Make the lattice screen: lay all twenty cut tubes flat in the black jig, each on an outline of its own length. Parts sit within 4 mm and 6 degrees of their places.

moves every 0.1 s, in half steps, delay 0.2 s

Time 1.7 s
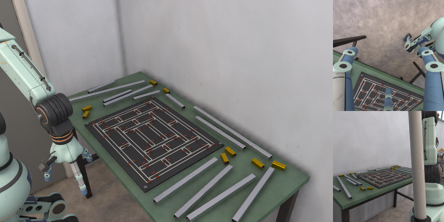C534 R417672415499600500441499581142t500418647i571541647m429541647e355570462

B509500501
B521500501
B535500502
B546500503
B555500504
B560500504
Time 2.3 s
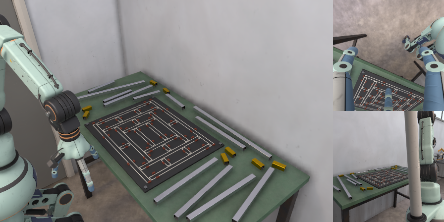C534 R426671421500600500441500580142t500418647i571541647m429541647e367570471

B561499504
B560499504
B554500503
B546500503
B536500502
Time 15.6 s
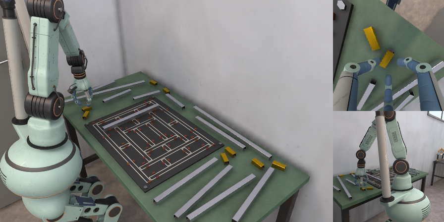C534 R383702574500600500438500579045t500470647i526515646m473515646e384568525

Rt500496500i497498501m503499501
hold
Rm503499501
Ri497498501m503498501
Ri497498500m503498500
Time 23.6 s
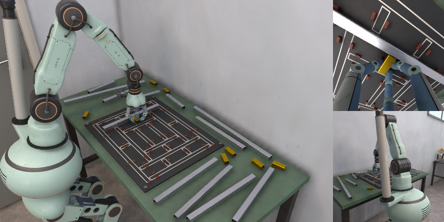C534 R454707541498600501578501562019t500477648i512508647m488508647e406574522

hold
Rt500497499
Rt500496499i503501500m497501500
Rt500495500
Rt500494500i501500500m499500500
Rt500494500i501499500
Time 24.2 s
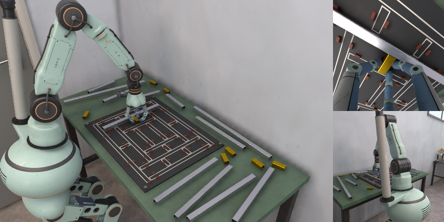C534 R454707541498600501578501562027t500472647i515510646m484510647e406574522

Rt500496500
hold
Ri502500501
hold
hold
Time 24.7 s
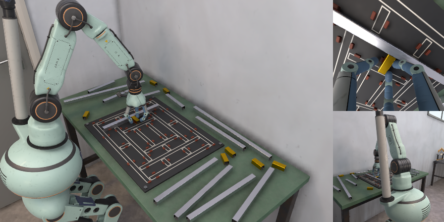C534 R454707541498600501578501562032t500465647i516510647m484510647e406574522

Ri501500501
R500496500
R500484500
R504472508i500500499
R511466524t500501500i499500499
R522472549500504500500
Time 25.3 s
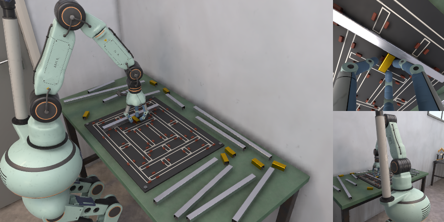C534 R454703542498600501578501562033t500465647i517510647m484510647e404573521

R535484575501506498500
R544494589501506498500
R545498593503506497500
R546500596503506497500
R547500595503506497500
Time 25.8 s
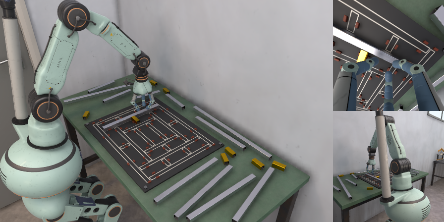C534 R464699562499600501581500559032t500466647i516510647m484510647e409577528

R549500596503508497500
R547500595503508497500
R546500596503506497500
R545502593503506497500
R545502593504506495500
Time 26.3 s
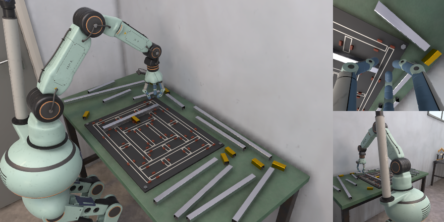C534 R477699588501600502585498553032t500466647i516510647m484510647e419589541

R542502591504506495500
R538504580503506497500
R532510565
R524512547501502498500
R515512530503502497500
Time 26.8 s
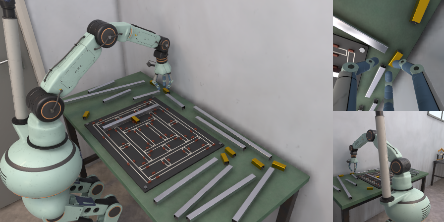C534 R488701611504600503587495549032t500466647i516510647m484510647e426606554

R507510513
hold
hold
hold
hold
hold
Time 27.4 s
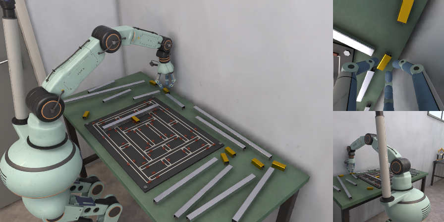C534 R490703615505600504588494548032t500466647i516510647m484510647e428610556

R500516500
R503530500500502500500
R503530500
R500524500
R498514499
hold
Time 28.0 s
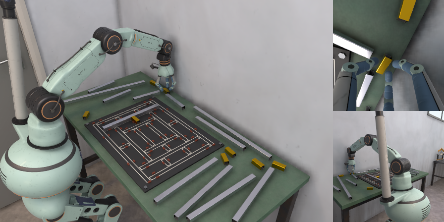C534 R490708615505600504588494547032t500466647i516510647m484510647e429613557

hold
Rt500505500i497498500m503498500
Rt500503501
Rt500503501i497498500
Rt500504501i497498500m503498500
Rt500505500
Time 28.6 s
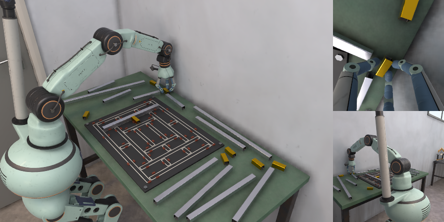C534 R490709615505600504588494547026t500469648i514508647m486509647e429613557

Rt500506500
Rt500506500
Rt500507499i499499499m501498499
Rt500508498i499498499m501497499
Rt500510497m501496499
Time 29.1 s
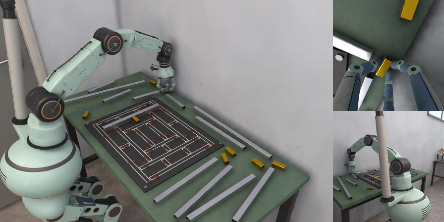C534 R490709615505600504588494547020t500475649i512508647m488508647e429613557

Rt500512495i499496498m501495498
Ri499494498m502493498
R500498500t500512495
R500490500
R500478500
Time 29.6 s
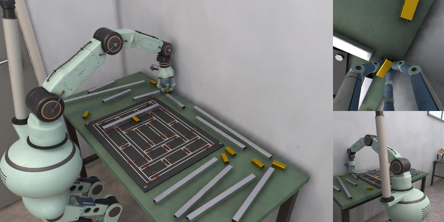C534 R490709615505600504588494547019t500477648i512509647m488508647e429613557

R497460495
R489450486500498500500
R471456463499496502500
R452470441499494502500
R444486426500494500500
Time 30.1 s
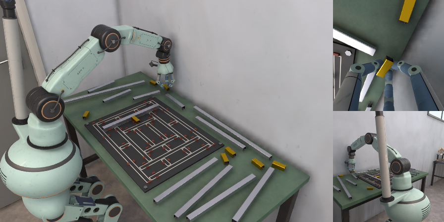C534 R488700613505600504588494548019t500477648i512509647m488508647e425604553

R440496421500494500500
R440500421499492502500
R439500423499492502500
R438500421499492502500
R439500423499492502500
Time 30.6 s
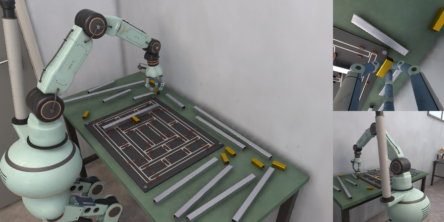C534 R472697592505600505584493554019t500477648i512509647m488508647e414585539

R440502421499494502500
R445504428497494500500
R455508441497494500500
R464512455499496502500
R477512471
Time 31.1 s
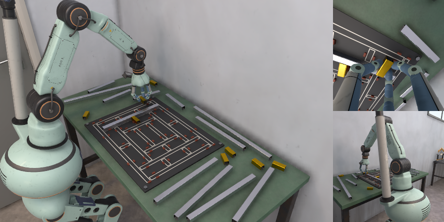C534 R456698571505600504580493559019t500477648i512509647m488508647e403575528

R490512484
hold
R498502499
hold
R500500500500498500500
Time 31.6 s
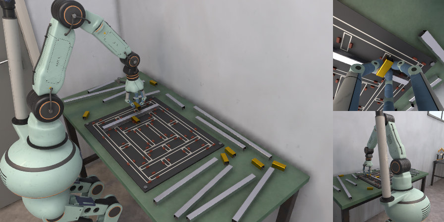C534 R452701566504600504580494560019t500477648i512509647m488508647e402574527

R502500501
hold
hold
hold
R500512500502500494500
R500522500505500491500
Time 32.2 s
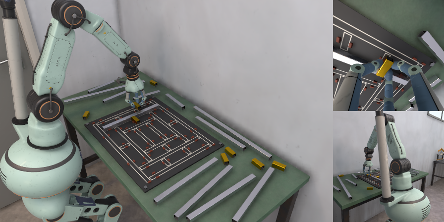C534 R452701566504600504579494561019t500477648i512509647m488508647e402574527

R498522499
R500516497503500497500
R500508497
R498504496
R498504499497500503500
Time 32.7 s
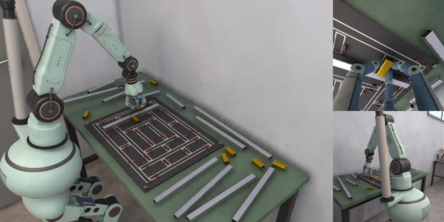C534 R452705565509599507579489561019t500477648i512509647m488508647e403574528

R502506501495500506500
R503506503495500506500
R503504503495500506500
hold
R502502501
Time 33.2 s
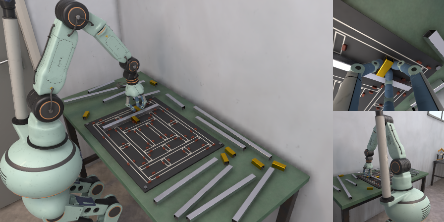C534 R452706565505600504579494561019t500477648i512509647m488508647e406576530

Ri500497500
Ri500495500
Rt500496499i504499500m497502500
Rt500497499
Rt500497499i504499500
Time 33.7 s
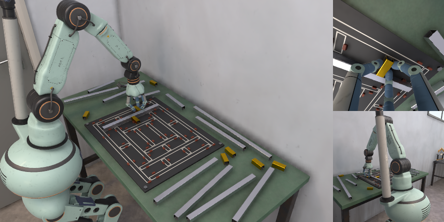C534 R452706565504600503579495561019t500477648i512509647m488509647e406576530

Rt500496499i503501500m497501500
Rt500496499i502502500
Rt500493500i500502499m499500500
Rt500493501i499501500
hold
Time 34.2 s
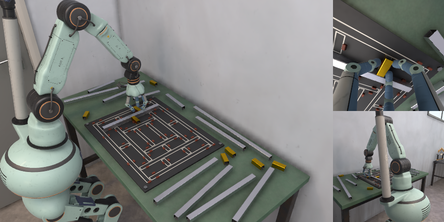C534 R452707566504600503579495561029t500470646i517510647m484511647e406576530

Ri499500500
hold
hold
R500490500m501500500
R500478503
R503470515t500501500m500499500
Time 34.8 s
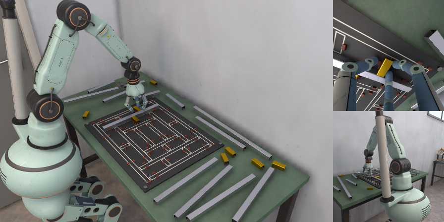C534 R452706566504600503579495561033t500464647i515510647m484511647e406576529

R506468533500498500500i501500500m499499500
R513478560500496500500
R519490582i501499500
R523498593500496500500t500501500
R523500596500496500500
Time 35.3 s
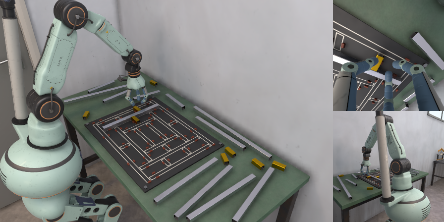C534 R455699576504600503578495562032t500465647i516510647m484510647e406577533

R523500599500496500500
R522500600
R522500600501496498500
R522500597
R523500599503496500500
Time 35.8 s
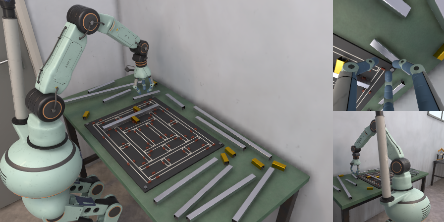C534 R461699603504600502576496565032t500466647i516509647m484510647e412589548

R525500597503496500500
R523502593501496498500
R520504590
R518508576501498498500
R515512558
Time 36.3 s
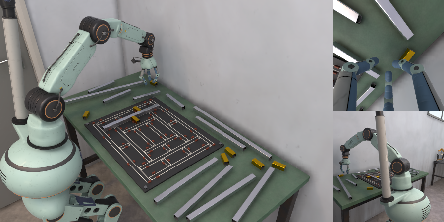C534 R467700629504600502574495568032t500466647i516509647m484510647e418608563

R510512536503498500500
R505510519
R504506508
R500502503
hold
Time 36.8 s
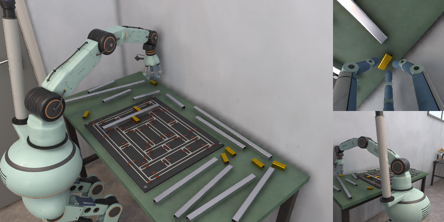C534 R470703641504600503573495568032t500466647i516509647m484510647e419619569

hold
hold
R500514500
R500528500
R500530500
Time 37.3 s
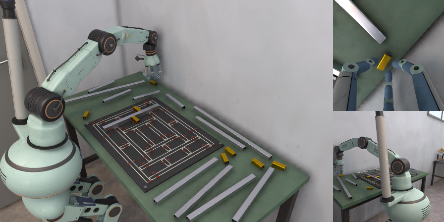C534 R470703641504600504573494568032t500466647i516509647m484510647e419619569

R500524500
R501514498
hold
R500500500
hold
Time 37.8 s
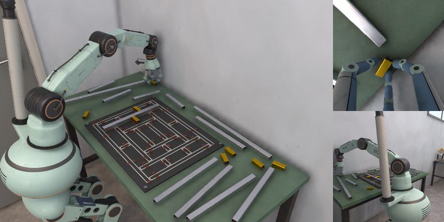C534 R470709641504600504573495568032t500466647i516509647m484510647e420621570

Rt500505500i497498500m503498500
Rt500503501
Rt500503501m503498500
Rt500504501i497499500m503498500
Rt500506500i498499500
Rt500506500
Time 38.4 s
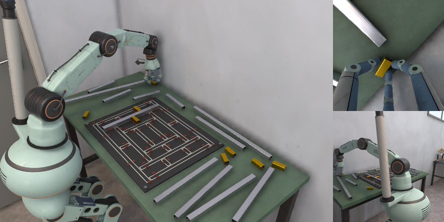C534 R470709641504600504573495568025t500470648i514508647m487508647e420621570

Rt500507499
Rt500508499i499498500m501499499
Rt500509497i498497499
Rt500511496i497496499m499497499
Rt500512496i497494498m499495499
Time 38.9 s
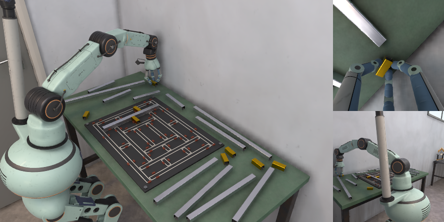C534 R470709641504600504573495568020t500476649i512508647m488509647e420621570

Rt500512495i497492497m500494498
Rm501493498
hold
R500490500
R498476499
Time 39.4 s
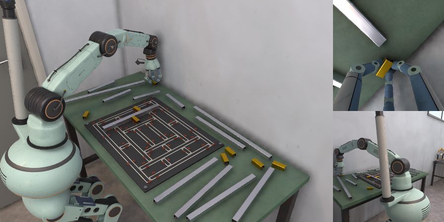C534 R470709641504600504573495568019t500477648i511509647m487509647e420621570

R496460492
R492450481
R481456454
R469472426499502502500
R460486409497504500500
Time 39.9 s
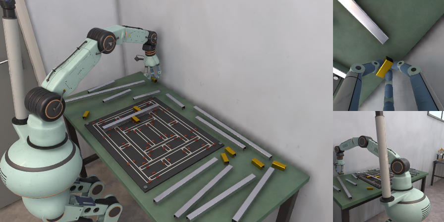C534 R468700638504600504573494568019t500477648i511509647m487509647e418610565

R459496408
R459500405500504500500
R459500405
R457500404499504502500
R457500404
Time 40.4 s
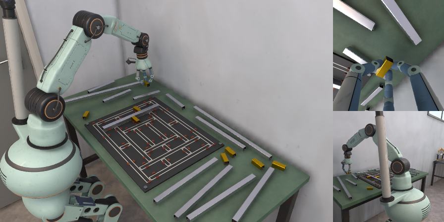C534 R458697613505600504575494566019t500477648i511509647m487508647e410588548

R459502405497502500500
R459502405497504500500
R459500405499504502500
R459500405
R459500405499504502500
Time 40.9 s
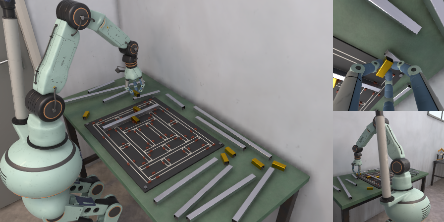C534 R446697587505600503577494564019t500477648i511509647m487508647e401575533

R460500406
R460502409497502500500
R462504413497502500500
R470506429499504502500
R476510444
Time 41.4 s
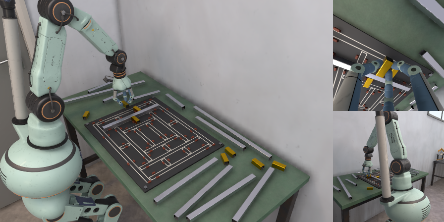C534 R435698561505600503578494562019t500477648i511509647m487508647e390568519

R485512465
R492512481
hold
R500502497
hold
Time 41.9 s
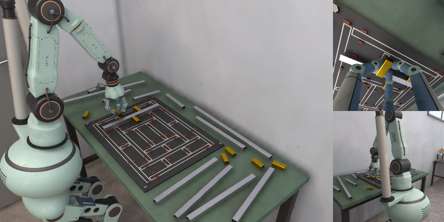C534 R430700549504600503579495561019t500477648i511509647m487508647e388566516

R500500500
hold
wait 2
R500512500505498497500
R498524499508494493500
R498522499507496495500
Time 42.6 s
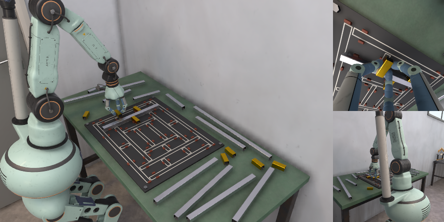C534 R430701549505600504579493561019t500477648i511509647m487508647e388567516

R501514498503498497500
R500508497
R497504497
R498504499497500503500
R502506501496500505500
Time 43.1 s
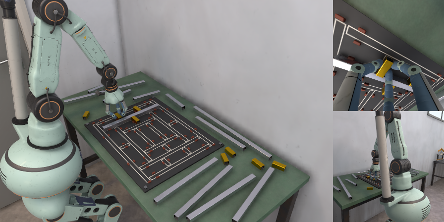C534 R430705549508599507577489563019t500477648i511509647m487508647e390567518

R503506503495500506500
R503504503495500506500
R502504501
hold
Rt500508497
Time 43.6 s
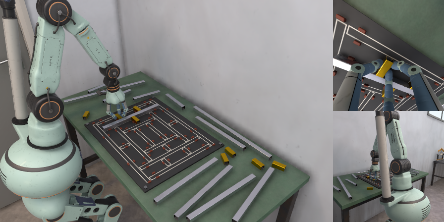C534 R430706549503600503577496563019t500477648i511509647m487508647e393568520

hold
Rt500496499i503502500m497502500
hold
Rt500497499
Rt500496499i503502500m497502500
Rt500494500i502500500m499500500
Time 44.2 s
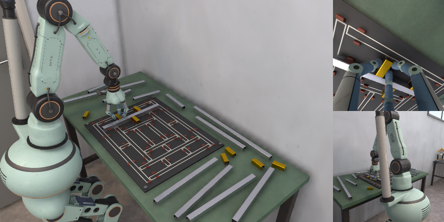C534 R430707549503600503577495563024t500474647i513510647m485510647e393569520

Rt500493500
Ri501499500m500499500
Rt500498500i501499500
hold
hold
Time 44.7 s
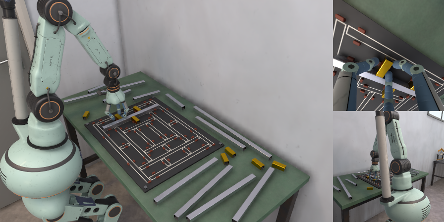C534 R430707549503600503577495563032t500466647i516510647m484510647e393569520

R500488500t500504500i510505500m490505500
R499474502
R493470515500492500500m492504500
R486472530500482500500
R478480546499474502500
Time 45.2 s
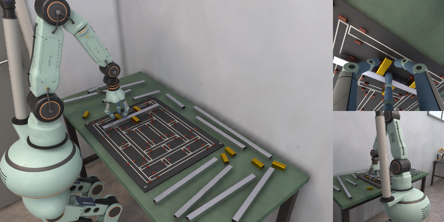C534 R430703550503600504577495564041t500469647i524514647m476514647e389567517

R472488560499468502500
R470498566499464502500
R470500566500462503500
R468500565502462501500
R467500566500462500500
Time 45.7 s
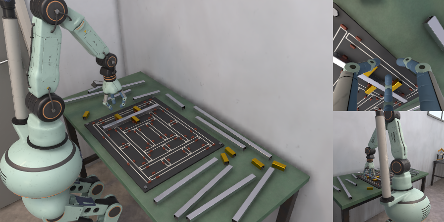C534 R423699564502600503556497583044t500470647i526515647m474515647e389568521

R468500565500462500500
R470500566500462500500
R470500566499462502500
R470500566499464502500
R470500566500464500500
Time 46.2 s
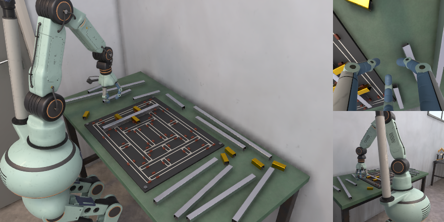C534 R414699583501600502522498598044t500470647i526515647m474515647e391571530

R467502566500462500500
R468502565500462500500
R470500566502462501500
R470498566500462500500
R468500565500464500500
